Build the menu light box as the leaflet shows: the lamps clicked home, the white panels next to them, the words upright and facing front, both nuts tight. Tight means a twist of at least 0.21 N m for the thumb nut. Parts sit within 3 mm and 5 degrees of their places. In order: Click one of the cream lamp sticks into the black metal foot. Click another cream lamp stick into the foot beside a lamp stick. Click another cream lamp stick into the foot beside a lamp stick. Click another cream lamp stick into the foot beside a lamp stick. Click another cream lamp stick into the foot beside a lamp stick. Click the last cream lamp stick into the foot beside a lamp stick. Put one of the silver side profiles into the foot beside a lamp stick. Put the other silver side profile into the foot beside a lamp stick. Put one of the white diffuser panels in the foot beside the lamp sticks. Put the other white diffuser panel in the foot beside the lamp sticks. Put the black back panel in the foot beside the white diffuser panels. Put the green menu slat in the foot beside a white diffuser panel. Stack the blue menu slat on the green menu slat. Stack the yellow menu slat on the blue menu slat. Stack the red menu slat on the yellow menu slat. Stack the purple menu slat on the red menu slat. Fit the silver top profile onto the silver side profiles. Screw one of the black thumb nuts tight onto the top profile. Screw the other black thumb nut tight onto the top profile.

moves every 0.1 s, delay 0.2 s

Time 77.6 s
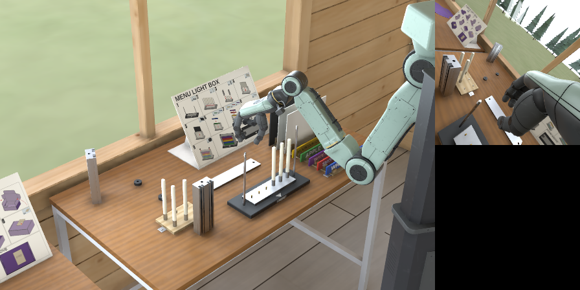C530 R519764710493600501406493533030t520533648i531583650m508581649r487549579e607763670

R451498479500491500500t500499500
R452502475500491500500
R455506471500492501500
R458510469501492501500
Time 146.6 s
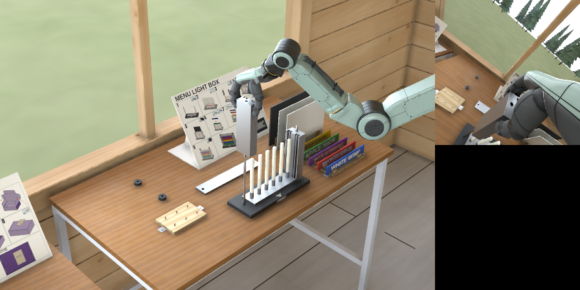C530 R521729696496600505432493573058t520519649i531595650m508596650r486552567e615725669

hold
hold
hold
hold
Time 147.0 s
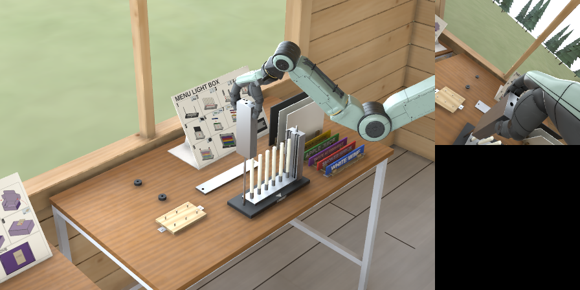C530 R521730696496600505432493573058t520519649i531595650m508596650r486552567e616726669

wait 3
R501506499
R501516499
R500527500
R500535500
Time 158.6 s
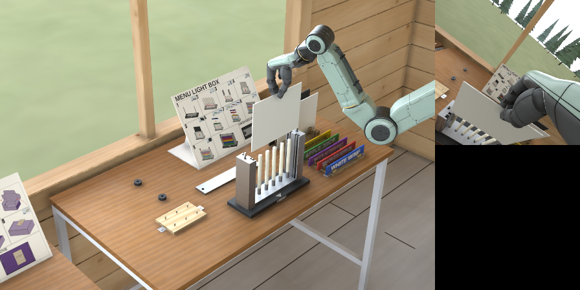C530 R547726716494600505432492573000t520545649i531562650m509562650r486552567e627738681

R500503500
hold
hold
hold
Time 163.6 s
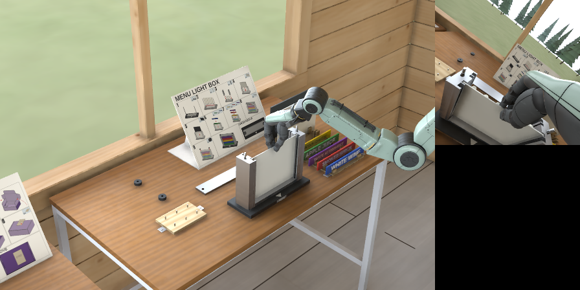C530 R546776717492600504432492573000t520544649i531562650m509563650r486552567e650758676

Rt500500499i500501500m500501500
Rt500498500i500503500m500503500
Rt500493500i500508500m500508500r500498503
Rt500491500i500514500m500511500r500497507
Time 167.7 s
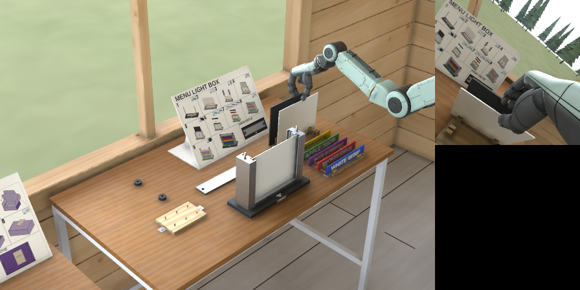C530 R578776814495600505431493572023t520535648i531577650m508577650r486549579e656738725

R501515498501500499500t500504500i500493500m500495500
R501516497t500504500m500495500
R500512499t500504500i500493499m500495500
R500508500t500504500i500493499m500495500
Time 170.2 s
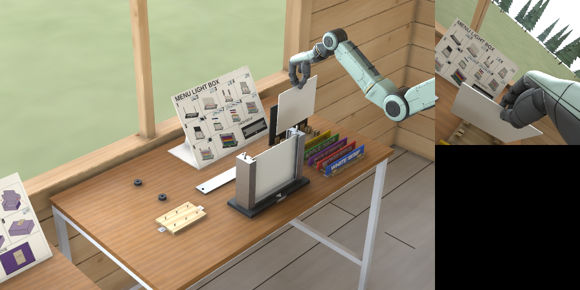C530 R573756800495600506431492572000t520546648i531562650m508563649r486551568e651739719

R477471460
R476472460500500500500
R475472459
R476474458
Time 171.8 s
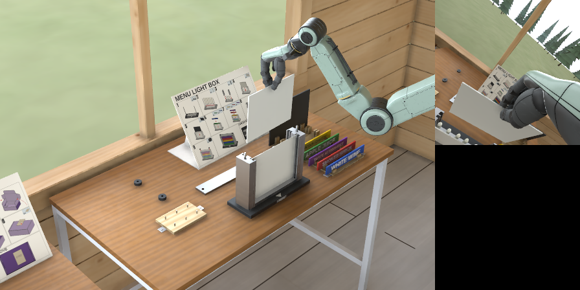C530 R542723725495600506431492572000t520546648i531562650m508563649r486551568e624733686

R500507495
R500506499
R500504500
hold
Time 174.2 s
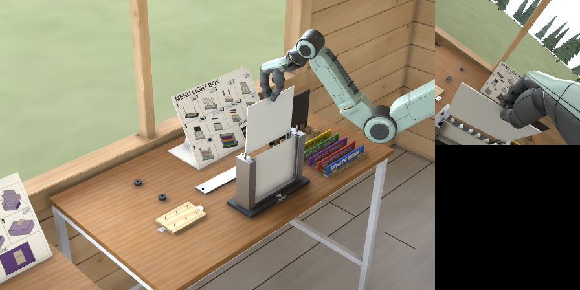C530 R542730721496600506434493575000t520546648i531562650m509564650r486552568e626736683

R500500499501502499500
R500500500
R500501500
R500504500
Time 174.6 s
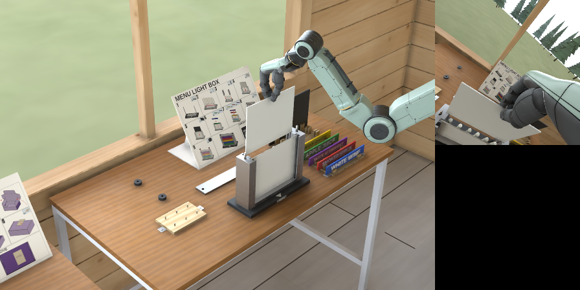C530 R542730721497600507437493577000t520546648i531562650m509564650r486552568e625736682

R500506500
R500506499
R500505499t503516494m499493496
R500503500
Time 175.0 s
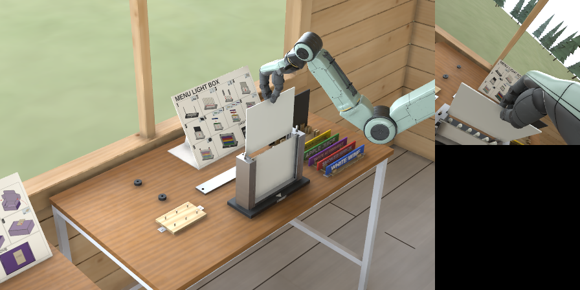C530 R542733721497600507437493577000t520546648i531562650m509564650r486552568e626737682

hold
hold
hold
R501508499
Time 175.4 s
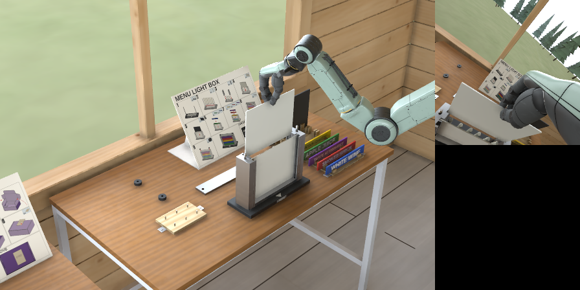C530 R542734721497600507437493577000t520546648i531562650m508564650r486552568e627737682

R501517499
R500529500
R500538500
R501545500
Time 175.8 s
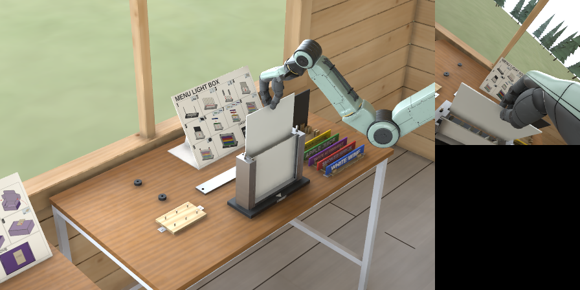C530 R542743721498600507436493577000t520546648i531562650m508564650r486552568e630741681

R500546500
R500546500
R501544500
R501537500
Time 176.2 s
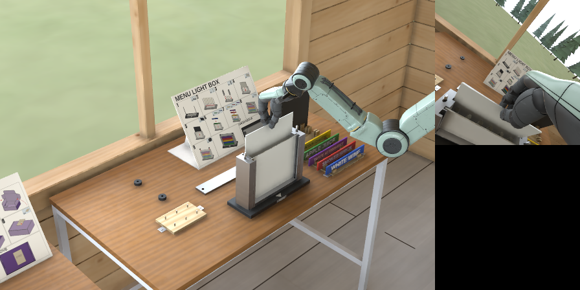C530 R542761721498600507436493577000t520546648i531562650m508564650r486552568e638749679

R500528500
R500519500
R500512499
hold
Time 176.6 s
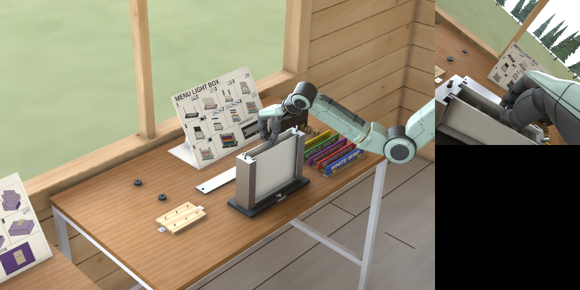C530 R542776721498600507437493577000t520546648i531562650m508564650r486552568e643753678

R500500500
hold
hold
Rt503513496i498494498m499495498
Rt501504499i499498499m500498499
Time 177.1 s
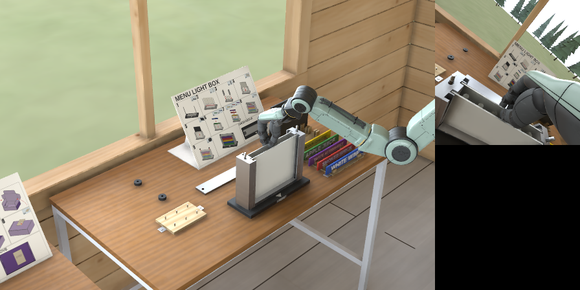C530 R542776721497600507437493577000t520546648i531562650m508564650r486552568e643753677

R500500500t500499500i500500499m501500500
Ri500501500m500501500
hold
Rt500500499i500501500m500501499
Rt500497500i500503500m500503500
Rt500493500i500509500m500508500r500498503
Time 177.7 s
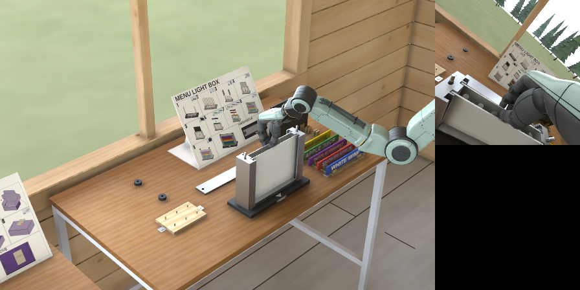C530 R542776721497600507437493577002t520544648i531564650m509565650r486552568e643753677

Rt500487500i500512500m500511500r500497507
Rt500486500i500510500r500497508
Rt499486501r500499507
Rt499486502r500500505
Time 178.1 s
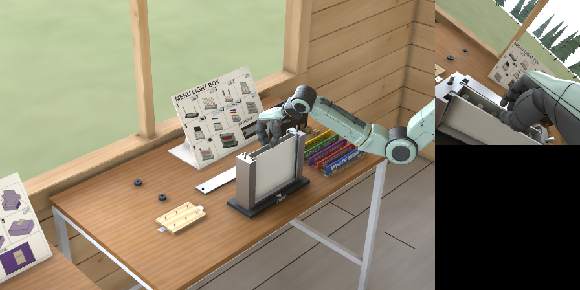C530 R541776722497600507437493577015t520540647i531574650m509575650r486549573e643753678

Rt499486502
R502501498t499485502m499500500
Rt498485503
R501501499t498485503
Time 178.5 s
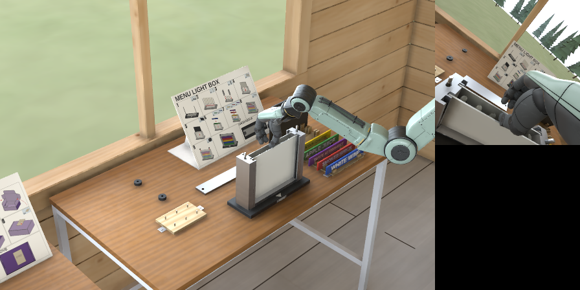C530 R541776722497600507437493577021t520537647i531577650m509577650r486549579e643752678

R501500499t498485503
R501494498
R503486499t498487502
R505481505
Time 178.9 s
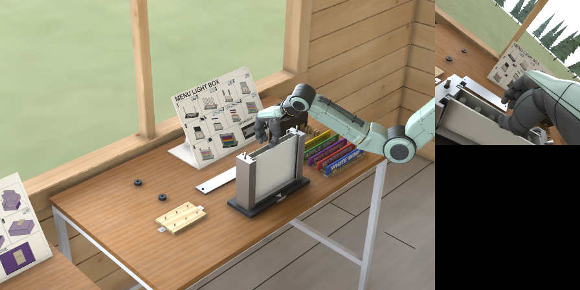C530 R540774723497600507437493577027t520531649i531577650m508577650r486549579e642752678

R508480515t499493501
R511481530t501506499
R514483543499500500500t501512499
R516488549t501512499
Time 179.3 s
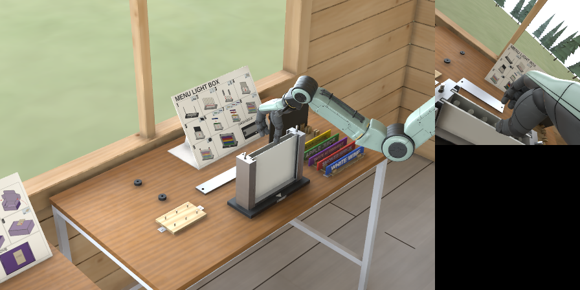C530 R543767727497600507436492577037t518521650i531577650m508577650r486549579e641750682

R517492550
R516495550t500504499
R516499551500499501500
R515503551t500501500
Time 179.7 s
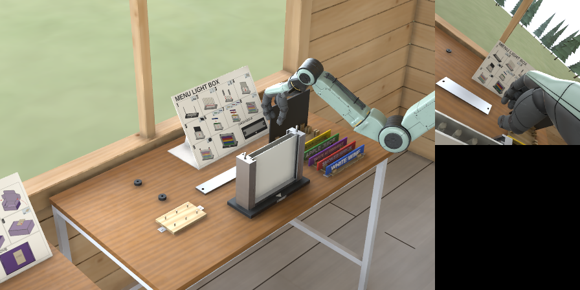C530 R550762749497600506436493577024t519534649i531577650m508577650r486549579e642748693

R515504552500499501500
R515506551
R515508550500499501500
R514509550500498501500
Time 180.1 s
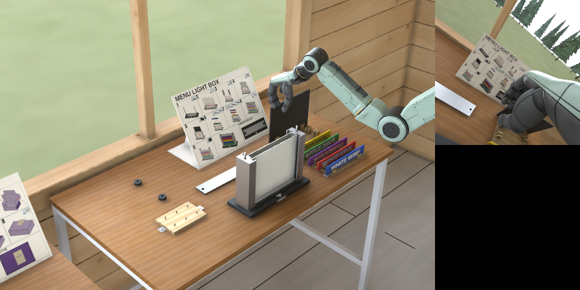C530 R556763772497600506435494576023t519535649i531577650m508577650r486549579e645745705

R515510551
R515510550501498501500
R515510550501498501500
R515510549
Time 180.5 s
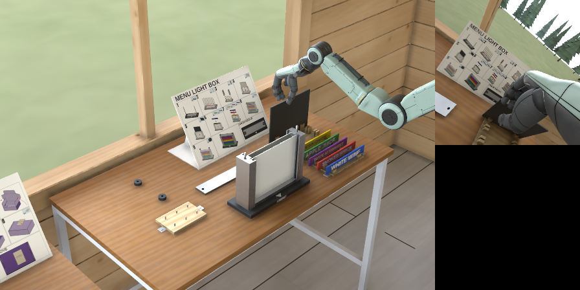C530 R563768794496600505433494574023t519535649i531577650m508577650r486549579e648739717

R514509546500499501500
R511509538
R509508529501499501500
R505509516
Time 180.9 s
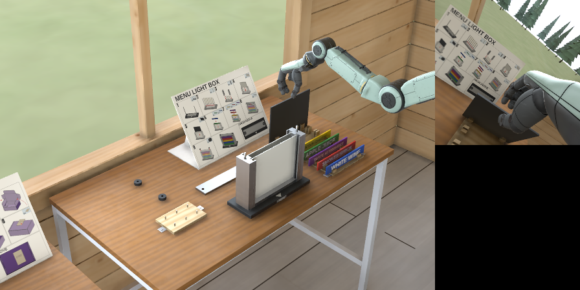C530 R569772815495600504432494573023t519535649i531577650m508577650r486549579e649728729

R502509505
R500505500501500500500
hold
hold
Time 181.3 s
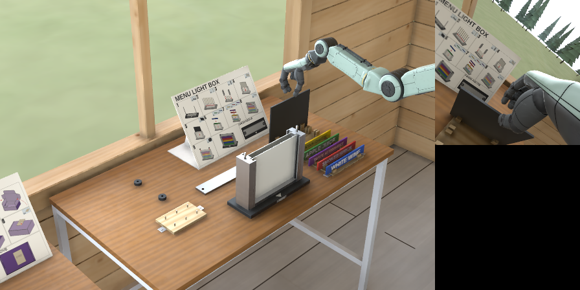C530 R571776821495600505431493572023t519535649i531577650m508577650r486549579e650726732

hold
R499507500t500502500i500499500m500499500
R499514499t500505500i500496500m500496500
R499516499t500505500i500496500m500496500
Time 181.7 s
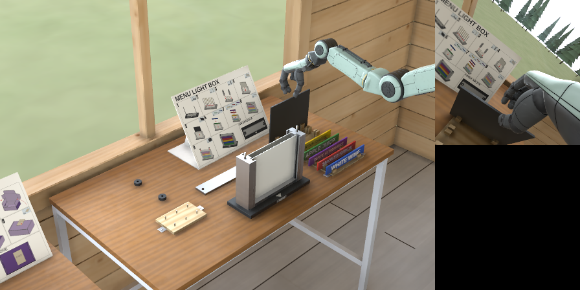C530 R571776822495600505431493572023t519535649i531577650m508577650r486549579e650726731

R500513500t500505500i500495500m500496500
R500507500t500505500i500495500m500496500
Rt500505500i500495500m500496500
Rt500505500i500495500m500495500
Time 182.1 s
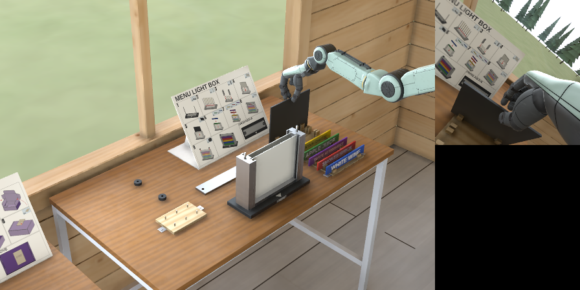C530 R571782821495600505431493572012t519541649i531572650m508572650r486549579e650726731

Rt500505500i500495500m500495500
Rt500501500i500499500m500495500
Rt500504498i499498499m500499499
Rt501512496i498495498m500497498r500500498
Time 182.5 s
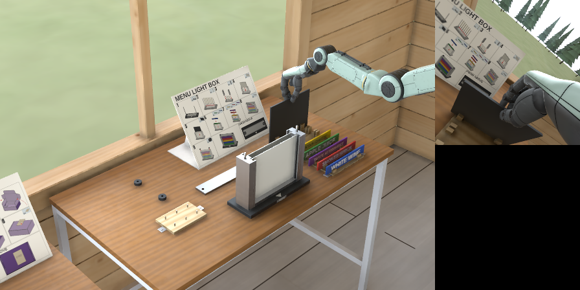C530 R571782821495600505431493572003t519545650i531567651m508567650r486549579e650726731

Rt502518493i498492497m500494496r500500496
Rt502519493i498491496m500493496
Rr500500497
Rt502517494r500500497
R500498500i499491497r500501497
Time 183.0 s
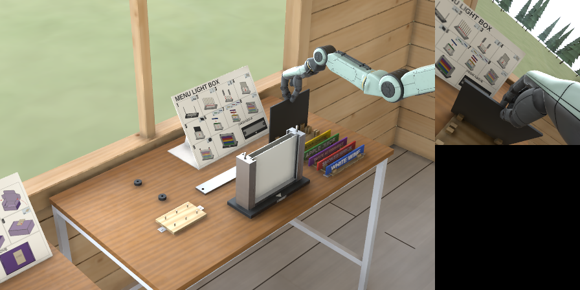C530 R571783821495600505431493572001t520547648i530567650m509567649r486549575e650726731

R500496500r500501497
R500493500m499492497r500501497
R500490499
R500486499r500501497
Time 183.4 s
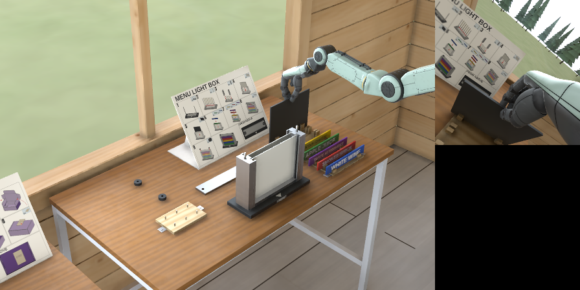C530 R571782821495600505431493572001t520547648i531567650m509567649r486550571e650726731

R500483497
R499479494
R498478491
R496477486
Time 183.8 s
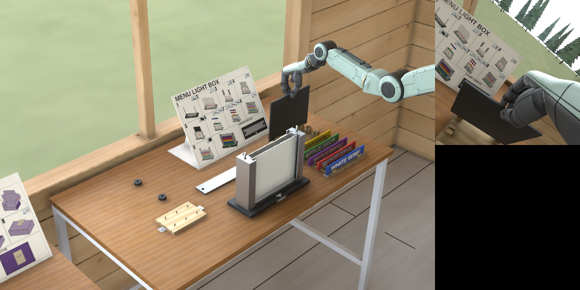C530 R570774820495600505431492572001t520547648i531566650m508567650r486551568e650727730

R494477480
R491475473
R489475468
R486475463
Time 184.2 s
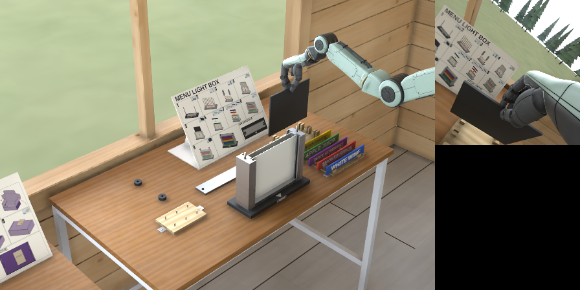C530 R568764812494600505431492572001t520547648i531566650m508567650r486551568e649731726

R484475459
R483475456
R482474455
R482474454
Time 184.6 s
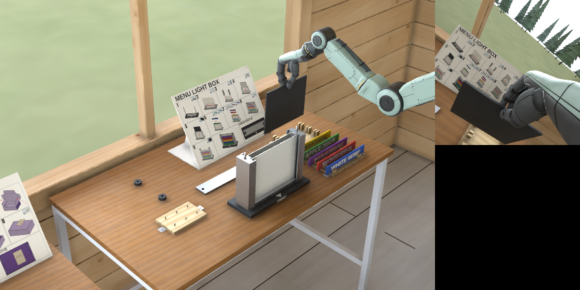C530 R562755797494600506431492572001t520547648i531566650m508567650r486551568e645735718

R482475454
R481476454500499500500
R481476453
R483477452
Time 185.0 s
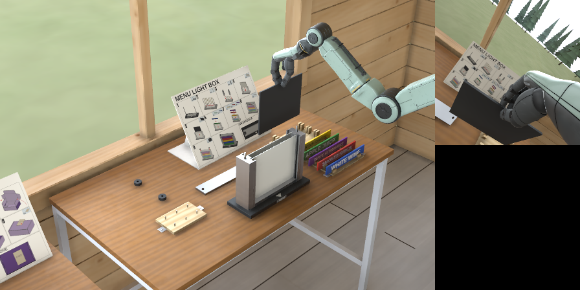C530 R554742775494600506431491572001t520547648i531566650m508567650r486551568e639736710

R484478452
R485479451
R486480451
R488483453
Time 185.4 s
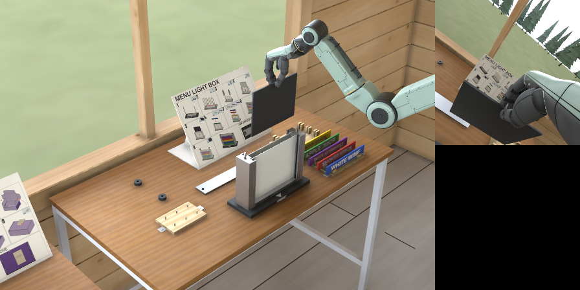C530 R547734756494600506431491572001t520547648i531566650m508567650r486551568e632735701

R490486455
R491489459
R493491465
R495495473
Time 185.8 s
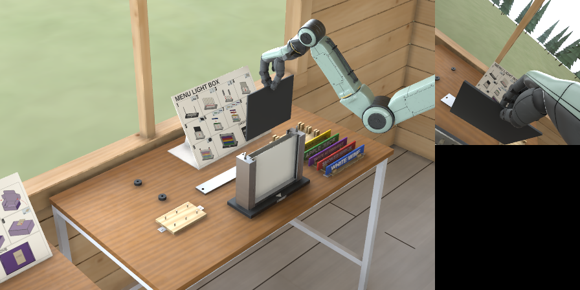C530 R542727736494600506431491572001t520547648i531566650m508567650r486551568e626734691

R497499479
R498501486499501500500
R498502491
R499503495
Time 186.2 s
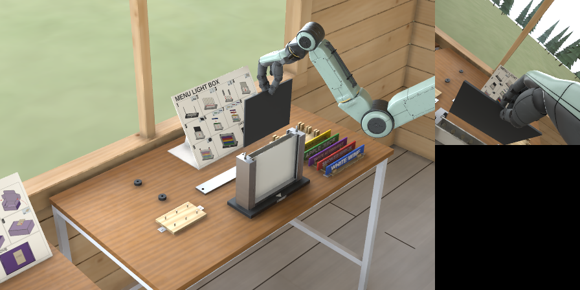C530 R540726725494600506431492572001t520547648i531566650m508567650r486551568e625734686

R500503497
R501502499
hold
R500500500
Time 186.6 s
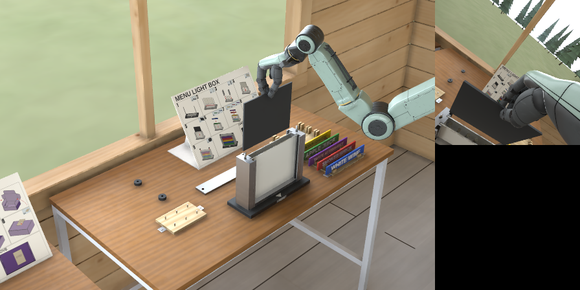C530 R540728723494600505431492572001t520547648i531566650m508567650r486551568e625735685

hold
Ri498492497m499491495r500501499
hold
hold
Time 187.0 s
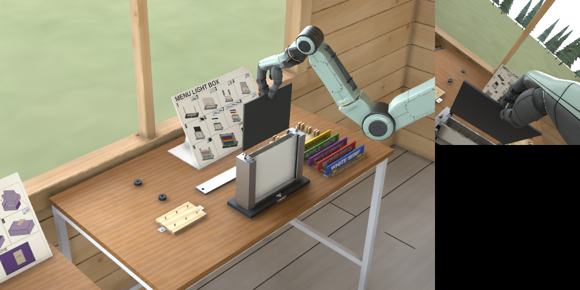C530 R540728723494600505431492572001t520547648i531566650m508567650r486551568e625735685

R501500500
R501501500
R500501500501500500500
R500501499
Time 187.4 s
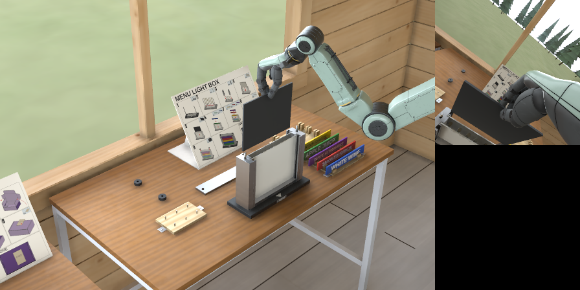C530 R540728723494600505431492572001t520547648i531566650m508567649r486552567e625735685

R501502499501501499500
hold
R501501499
R501501499500501500500
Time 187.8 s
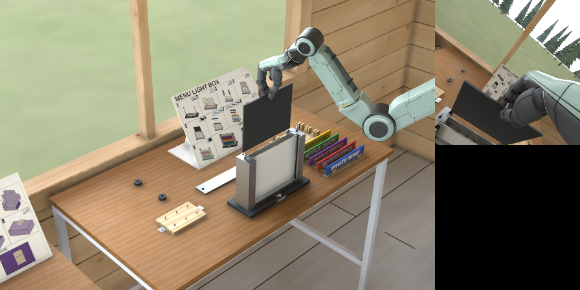C530 R540729723495600507432492573001t520547648i531566650m508567649r486552567e625735684

R500501500
R500501500
hold
hold
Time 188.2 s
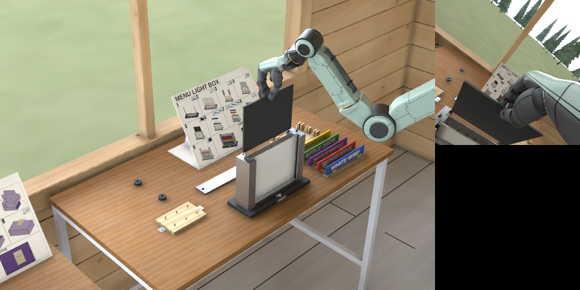C530 R540730723495600507433492573001t520547648i531566650m508567649r486552567e626736684

hold
R501499500499499500500
R501499500499498501500
R500500500
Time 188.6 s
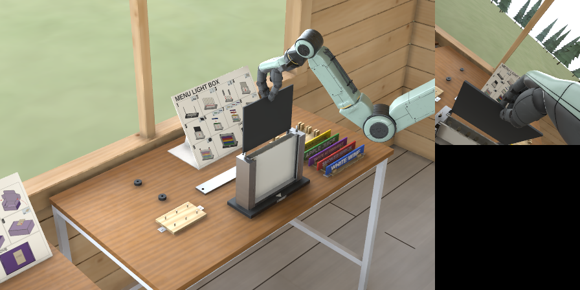C530 R540730722495600506432492573001t520547648i531566650m508567649r486552567e626736684

R500502500
R500504500
R500505500
R501506500
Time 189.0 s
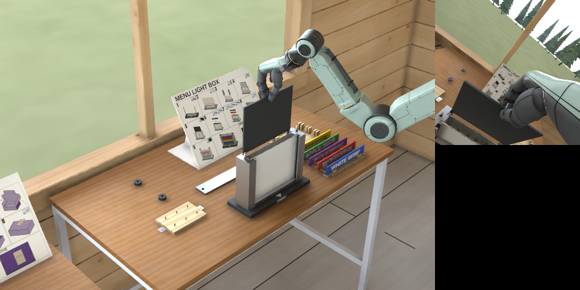C530 R540731723494600506431492572001t520547648i531566650m508567649r486552567e627737684

R501506499
hold
R500500500
hold
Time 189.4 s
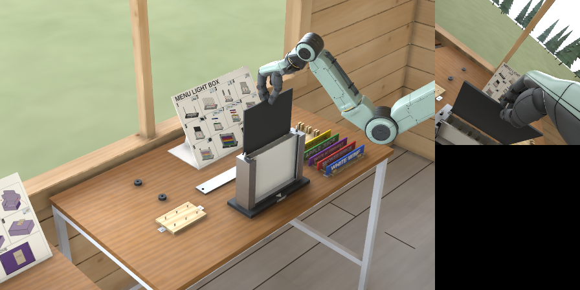C530 R540733723494600506431492572001t520547648i531566650m508567649r486552567e628738684

hold
R500507500
R500516499
R501527499
R500536500
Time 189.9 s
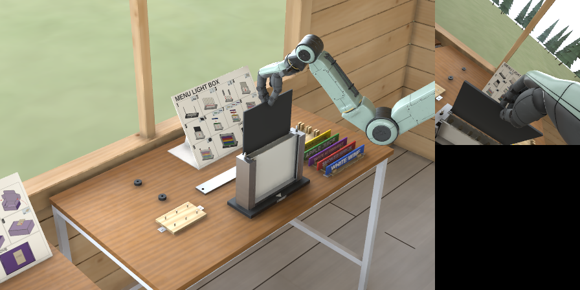C530 R540738723494600506431492572001t520547648i531566650m508567649r486552567e629740683

R500542500
R501544500
R501544500
R501541500
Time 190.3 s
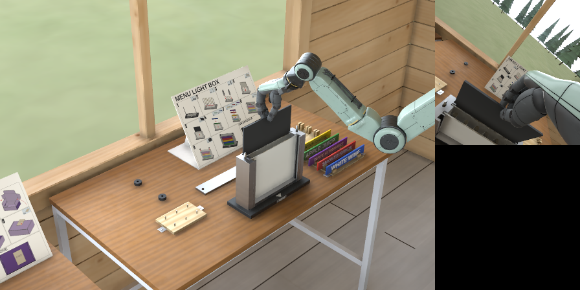C530 R540755723495600505431492572001t520547648i531566650m508567649r486552567e637747681

R500533499
R500523499
R502515498
R503509498
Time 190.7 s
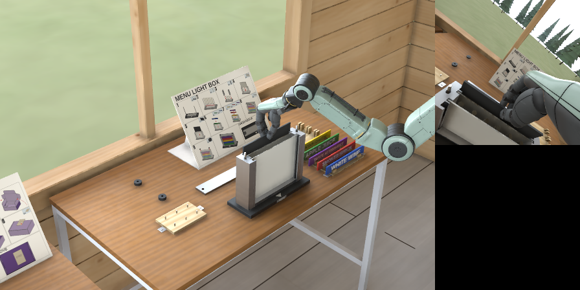C530 R540770722495600505431492572001t520547648i531566650m508567649r486552567e642752680

R502504498
hold
hold
hold
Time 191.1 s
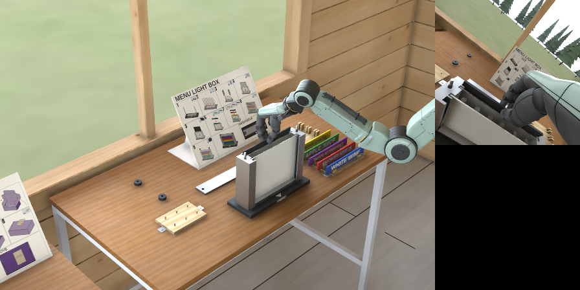C530 R541772722494600506431492572001t520547648i531567650m508567649r486552567e644753679

Rt500495499i500499500m500499500
Rt501497499i500499500
Rt502497499i500499500
Rt500493499m500499499
Rt499495500
Rt498497501
